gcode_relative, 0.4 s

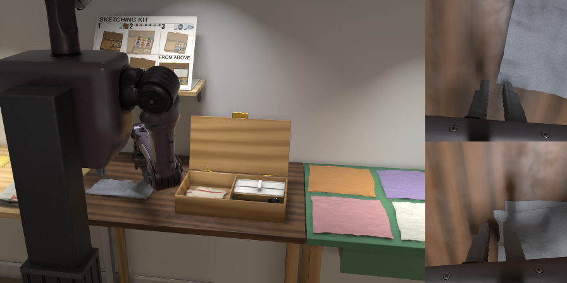R 534 -24 43, 20 0 -98, -98 0 -20, 18. L 557 178 39, 2 0 -100, -100 1 -2, 18. Base. Camera -1003 -557 814, 92 16 -36, 17 -99 -1

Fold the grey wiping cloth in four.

T1 G91 G1 X-5.2 Y-1.5 Z21.1 A-0.1 B-2.3 C0.0 S17.6
T2 G91 G1 X-3.6 Y2.3 Z19.7 A0.2 B-2.3 C0.1 S17.7
